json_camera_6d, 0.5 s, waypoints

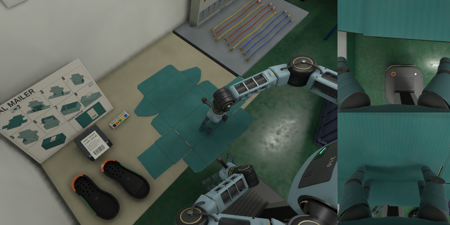R 217 47 984, 0 46 89, 72 -61 32, 112, tips 18 -66 132, 19 66 132, -19 64 132, -19 -61 133. L 235 280 959, -27 18 94, 72 -62 33, 112, tips 19 93 114, 19 -94 113, -19 -94 113, -19 94 113. Base. Camera 1722, -1 -48 -88
{"right": {"position": [0.217, 0.047, 0.984], "rotation": [-0.694, -0.639, 0.331, 0.720, -0.614, 0.323], "gripper": 0.112, "thumb": [0.018, -0.066, 0.132], "index": [0.019, 0.066, 0.132], "middle": [-0.019, 0.064, 0.132], "ring": [-0.019, -0.061, 0.133]}, "left": {"position": [0.235, 0.280, 0.959], "rotation": [-0.642, -0.765, -0.040, 0.716, -0.618, 0.326], "gripper": 0.112, "thumb": [0.019, 0.093, 0.114], "index": [0.019, -0.094, 0.113], "middle": [-0.019, -0.094, 0.113], "ring": [-0.019, 0.094, 0.113]}, "base": [0.000, 0.000, 0.000]}

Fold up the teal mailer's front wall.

{"right": {"position": [0.154, -0.005, 1.018], "rotation": [-0.661, -0.686, 0.304, 0.750, -0.586, 0.308], "gripper": 0.112, "thumb": [0.019, -0.066, 0.131], "index": [0.019, 0.066, 0.131], "middle": [-0.019, 0.065, 0.131], "ring": [-0.019, -0.065, 0.131]}, "left": {"position": [0.230, 0.278, 0.960], "rotation": [-0.643, -0.765, -0.040, 0.716, -0.618, 0.325], "gripper": 0.112, "thumb": [0.019, 0.093, 0.113], "index": [0.019, -0.094, 0.113], "middle": [-0.019, -0.094, 0.113], "ring": [-0.019, 0.094, 0.113]}, "base": [0.000, 0.000, -0.001]}
